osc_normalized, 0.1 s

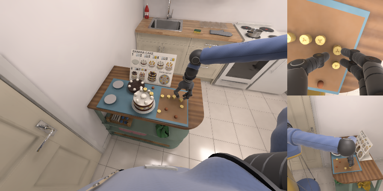R 660 -407 901, -1 0 -100, -19 -98 0, 27, tips 0 -25 176, 15 24 178, -15 24 178. Base. Head -8 51. Camera 131 -20 1636, 62 -8 -78, -14 -99 0

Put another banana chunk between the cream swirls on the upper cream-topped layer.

[0.001, -0.005, -0.009, 0.000, 0.000, 0.000, 0.65, 0.000, 0.000, 0.000, 0.000, 0.000, 0.000, 0.000, 0.000, 0.000, 0.000, 0.000, 0.000, 0.000, 0.000]
